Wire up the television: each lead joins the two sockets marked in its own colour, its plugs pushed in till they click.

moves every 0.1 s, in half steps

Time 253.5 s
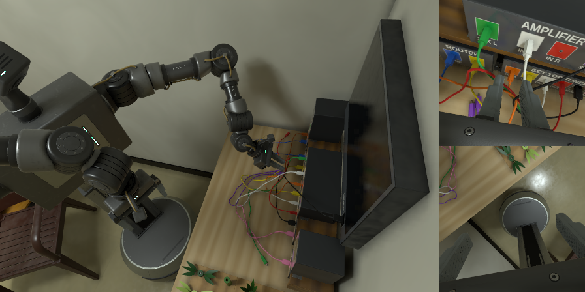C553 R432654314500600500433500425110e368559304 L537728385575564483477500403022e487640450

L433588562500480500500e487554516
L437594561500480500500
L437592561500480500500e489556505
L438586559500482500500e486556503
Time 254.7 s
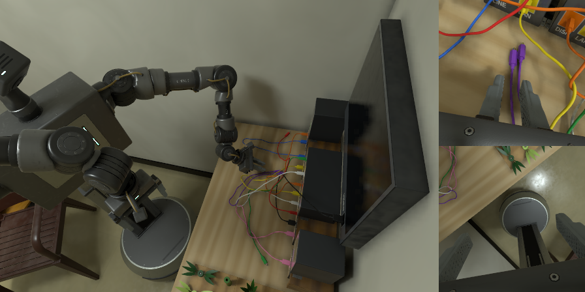C553 R432654314500600500433500425110e368559304 L521756401576564496495500400022e484659450

hold
L502498500
hold
hold
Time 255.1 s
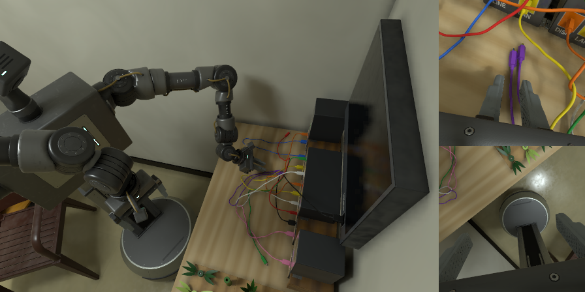C553 R433654313500600500433500425110e368559304 L522756401576564496495500400022e484659450

hold
hold
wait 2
Le491514515
Le484522525
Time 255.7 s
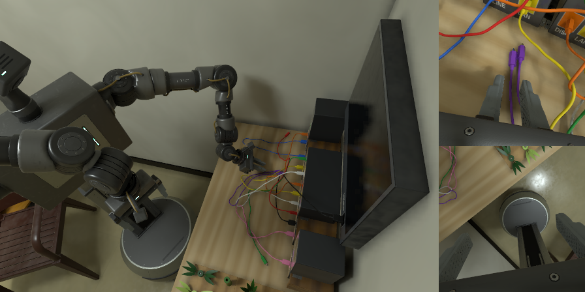C553 R433654313500600500433500425110e368559304 L522756401576564496495500400022e483659451

Le479528530
Le480526526
hold
hold
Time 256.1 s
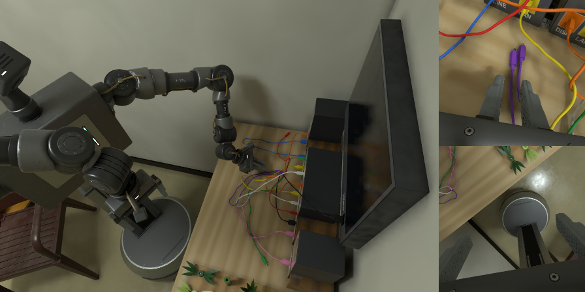C553 R432654314500600500433500425110e368559304 L522756402576564496495500400022e479664456

hold
hold
hold
hold
L510510500500494500490
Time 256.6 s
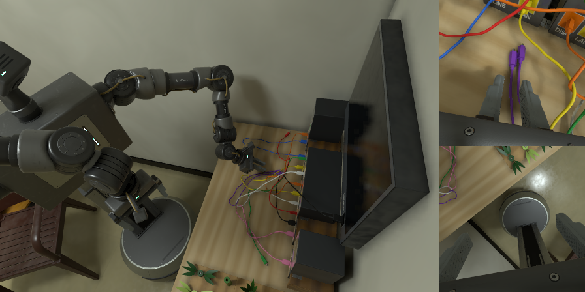C553 R432654314500600500433500425110e368559304 L522756401576564496495500400022e480663456

L522520497500488500500
L530528497500488500500
L532528498
L531528500
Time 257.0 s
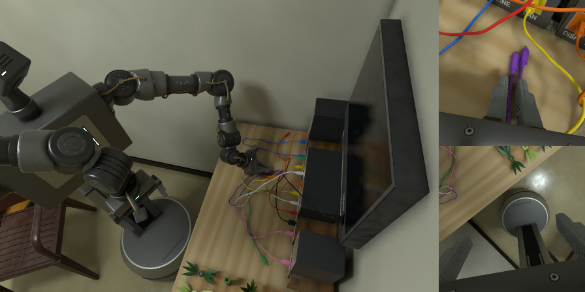C553 R433654313500600500433500425110e368559304 L527761401577564501501500400012e479668452

L527524500
L523520500
L521516501
L514510499
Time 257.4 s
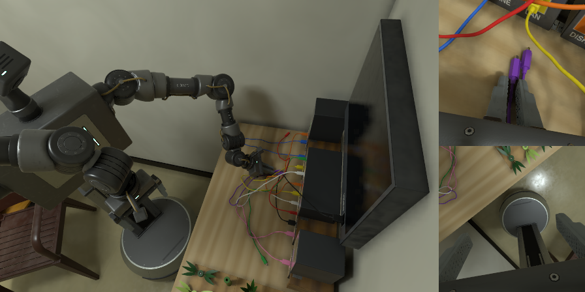C553 R432654314500600500433500425110e368559304 L532765401577564501501500400012e480670449

hold
hold
hold
hold
L500504500500500500488
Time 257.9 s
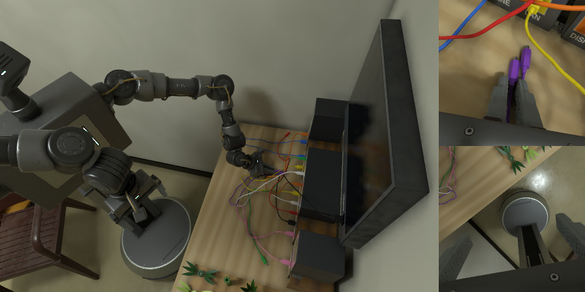C553 R432654314500600500433500425110e368559304 L532765401577564501501500400012e480670449

hold
hold
hold
L501504504
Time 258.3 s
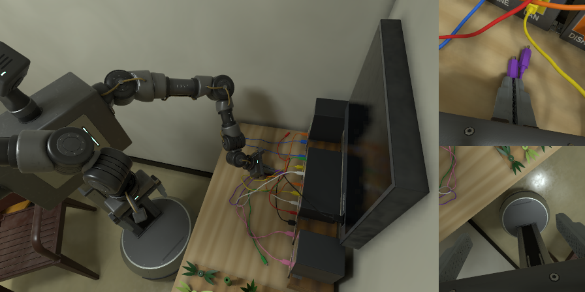C553 R432654313500600500433500425110e368559304 L532765400577564501501499400002e480670449

hold
hold
hold
L493486504
L485470508
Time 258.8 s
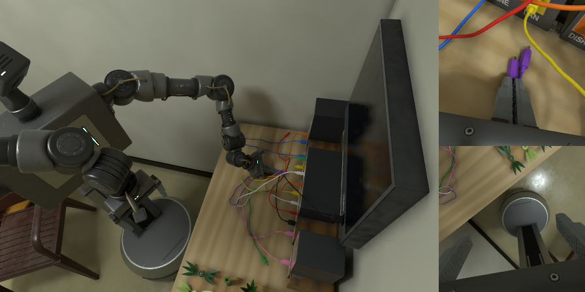C553 R432654313500600500433500425110e368559304 L532765401577564501501500400002e480670449

L484464527500506502500
L486474551500512500500
L491496564500516500500
L496516559500516500500
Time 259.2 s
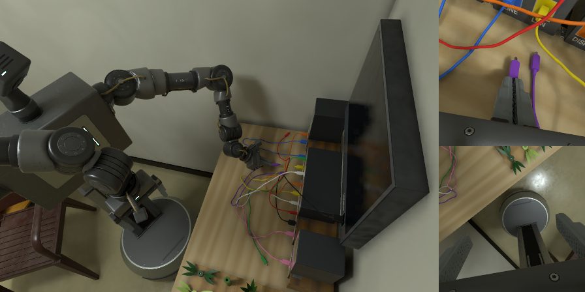C553 R433654313500600500433500425110e368559304 L530760407576565497497500400002e478664458

L500530539
L500532516
L500522502
hold
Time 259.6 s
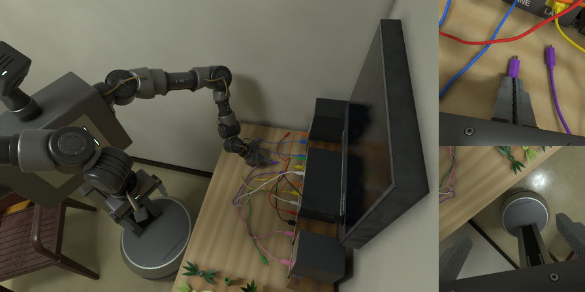C553 R433654314500600500433500425110e368559304 L529766414576565493491500400002e477665459

hold
hold
hold
hold
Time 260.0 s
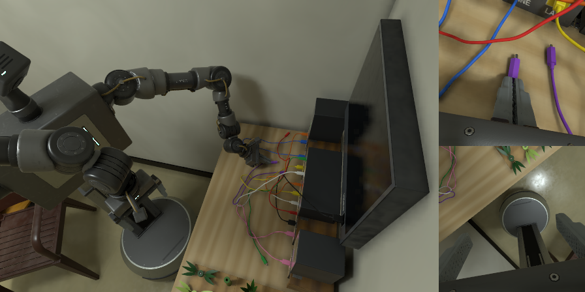C553 R432654314500600500433500425110e368559304 L529766414576565493491500400002e477666459

hold
L500500498500502500521
hold
L500502500500500500500
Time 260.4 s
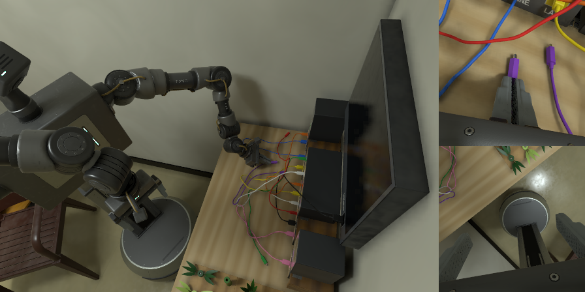C553 R432654313500600500433500425110e368559304 L529766414576564492490500400011e477666459

hold
hold
hold
L500496502500490500505
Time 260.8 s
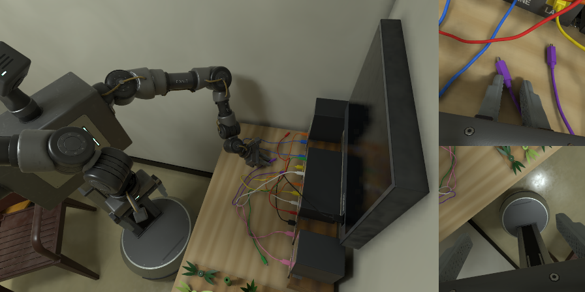C553 R433654313500600500433500425110e368559304 L529766414576565493491500400023e477666459

L503492503500480500500
L503490503500472500500
L503490505500468500500
L504490507500466500500
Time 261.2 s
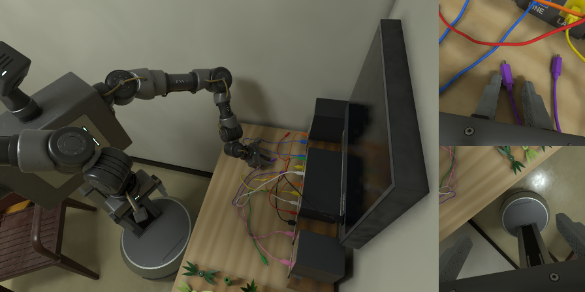C553 R432654314500600500433500425110e368559304 L530764415576564505507500400028e478667457

L508492508500466500500
L519504510500474500500
L525518510500484500500
L520516507
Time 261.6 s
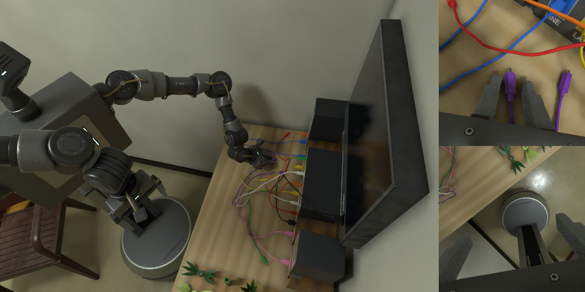C553 R432654313500600500433500425110e368559304 L534766417574564519525500403028e477671454

L509508504
hold
L500500500
hold
L500500500500500500472
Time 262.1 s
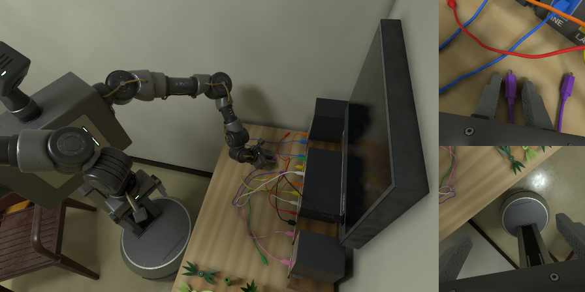C553 R432654313500600500433500425110e368559304 L534766417574564519525500403028e477672453

hold
hold
hold
hold
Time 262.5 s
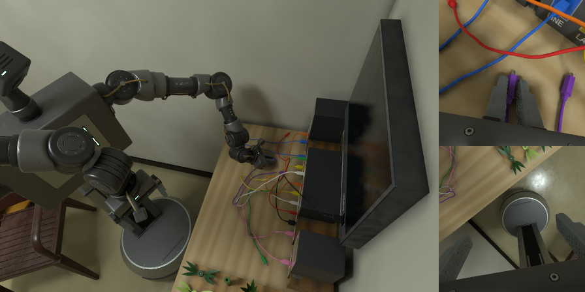C553 R432654314500600500433500425110e368559304 L534766417574564519525500403013e477672453

hold
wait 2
L492474500
L486444501
L482412502
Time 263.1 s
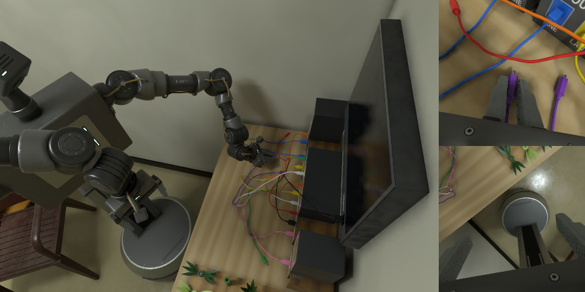C553 R433654313500600500433500425110e368559304 L533759417574565519525500403013e477669456

L483394496
L486384487502502500500
L494382477502504500500
L498390457502506500500e513500476
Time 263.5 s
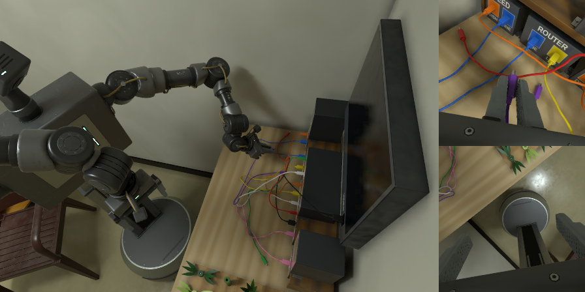C553 R432654314500600500433500425110e368559304 L530737414574564517523500403013e477662463

L497406437500508500500e525510442
L496438427500508500500e542490419
L496470433502508500500e548462412
L497488439502508500500e545444415
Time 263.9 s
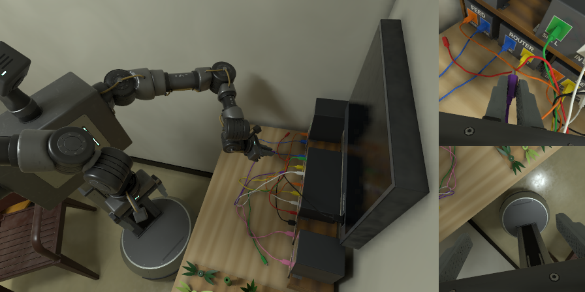C553 R433654313500600500433500425110e368559304 L529727402575564513518500402013e483660450

L495492439500508500500e537444418
L492494419500510502500e532458407
L488496396500514502500e527468392
L486500378500516500500e522472381
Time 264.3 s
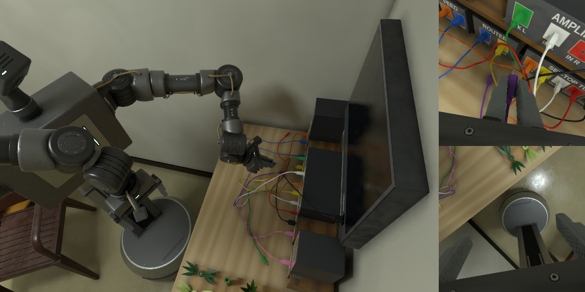C553 R432654314500600500433500425110e368559304 L528726384576565507509500400013e490651433

L486500371500518500500e513466377
L486500371500518500500e506460377
L487498375500518500500e496466386
L486498378500518500500e492480401
